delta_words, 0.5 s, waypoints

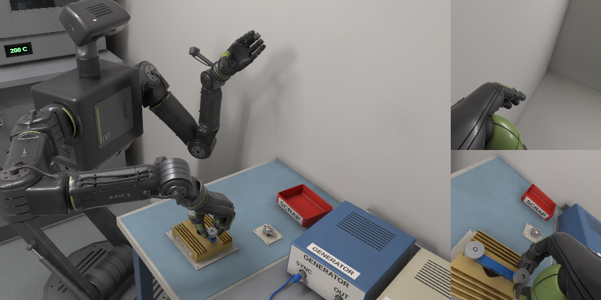R 4 685 752, 0 100 0, 84 0 55, 19, tips 15 30 124, 23 63 125, 6 63 125, -10 42 56, -22 42 51. L 52 364 1108, 3 -33 -94, -67 70 -26, 96, tips 15 12 123, 21 -106 124, 4 -106 125, -13 -107 122, -28 -104 102. Base. Camera 756, 3 52 85, 100 -5 0

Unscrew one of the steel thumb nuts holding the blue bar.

R right 1 ccw 57 close 16t499511497i500493498m500495498r500501499l501499500 L right 1t500500500i500500500m500500500r500500500 B500500500
